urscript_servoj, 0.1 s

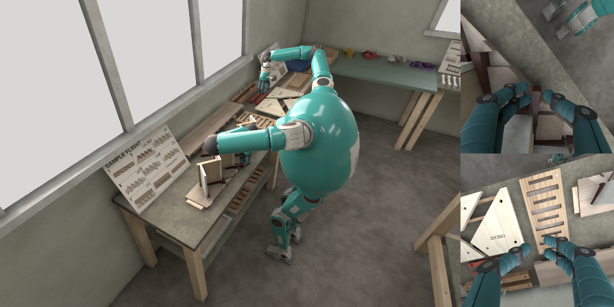R joints 101 92 -88 102 104 -82 -49, 451 -397 239, 0 0 -100, 19 98 0, 20, tips 0 -19 145, 12 18 147, -12 18 146. L joints 83 49 -91 130 -120 81 -119, 320 114 46, 12 6 -99, -73 68 -5, 20, tips 0 18 145, 12 -22 147, -12 -17 147. Torso joints 462. Base. Camera -183 1094 1064, 39 -65 -65, -86 -51 -1
servoj([1.7581, 1.6091, -1.5274, 1.7815, 1.8130, -1.4313, -0.8584]) # right
rq_move(215) # right
set_thumb([0.000, -0.019, 0.145]) # right
set_index([0.012, 0.018, 0.147]) # right
set_middle([-0.012, 0.018, 0.146]) # right
servoj([1.4519, 0.8527, -1.5870, 2.2744, -2.0882, 1.4052, -2.0690]) # left
rq_move(215) # left
set_thumb([0.000, 0.018, 0.145]) # left
set_index([0.012, -0.022, 0.147]) # left
set_middle([-0.012, -0.017, 0.147]) # left
set_torso([0.462])
set_base([0.000, 0.000, 0.0000])

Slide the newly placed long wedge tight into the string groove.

rq_move(214) # right
servoj([1.4459, 0.8111, -1.5800, 2.2984, -2.0604, 1.4290, -2.0213]) # left
rq_move(214) # left
set_thumb([0.000, 0.019, 0.145]) # left
set_index([0.012, -0.019, 0.147]) # left
set_middle([-0.012, -0.019, 0.147]) # left
set_base([0.000, 0.000, 0.0001])
